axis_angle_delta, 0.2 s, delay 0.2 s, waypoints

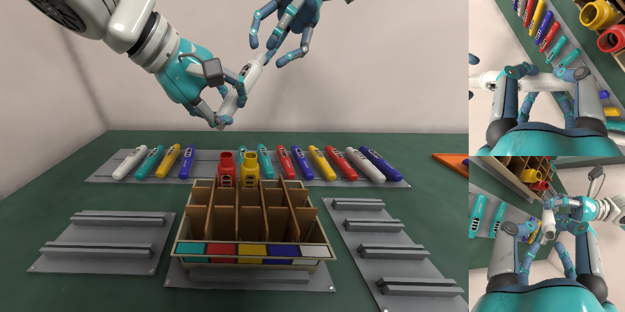R 518 -61 294, -42 56 -71, 26 82 50, 40, tips 0 -27 123, 27 0 123, 0 27 123, -27 0 123. L 465 14 208, 45 -57 -69, -86 -7 -51, 35, tips 0 22 122, 26 0 122, 0 -27 122, -25 0 122. Base. Head 0 34. Camera 166 0 306, 83 0 -56, 0 -100 0

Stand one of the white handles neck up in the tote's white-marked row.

right position: -0.2 0.6 -0.2; gripper: 2.9; thumb: 0.0 0.6 0.0; index: -0.5 0.0 0.0; middle: 0.0 -0.5 0.0; ring: 0.4 0.0 0.0
left position: 0.0 0.0 0.1; gripper: 2.1; thumb: 0.0 -1.5 -0.7; index: -2.1 -0.1 -0.9; middle: -0.2 2.3 -1.0; ring: 2.3 -0.1 -1.1
base: 0.0 0.0 0.0
